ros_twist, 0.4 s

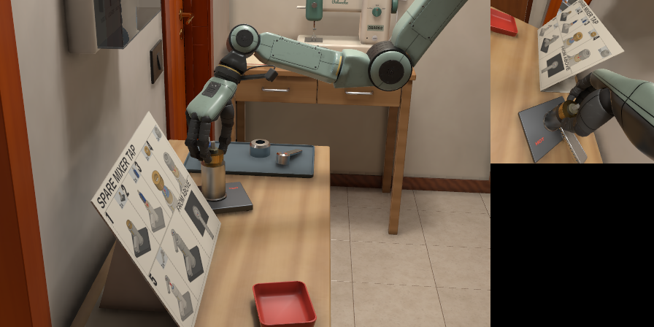R 603 353 132, 0 0 -100, 28 96 0, 39, tips 20 27 149, 30 85 150, 8 85 150, -13 51 67. Base. Camera -116 1730 790, 38 -83 -41, -91 -42 0

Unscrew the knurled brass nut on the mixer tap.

twist: {linear: {x: 0.000, y: 0.001, z: 0.000}, angular: {x: 0.00, y: 0.00, z: 1.34}}
gripper: {position: 0.024}
thumb: {thumb_x: -0.004, thumb_y: 0.000, thumb_z: 0.000}
index: {index_x: 0.000, index_y: 0.000, index_z: 0.000}
middle: {middle_x: 0.000, middle_y: 0.000, middle_z: 0.000}
ring: {ring_x: 0.000, ring_y: 0.002, ring_z: 0.000}
cmd_vel: {linear: {x: 0.000, y: 0.000}, angular: {z: 0.000}}
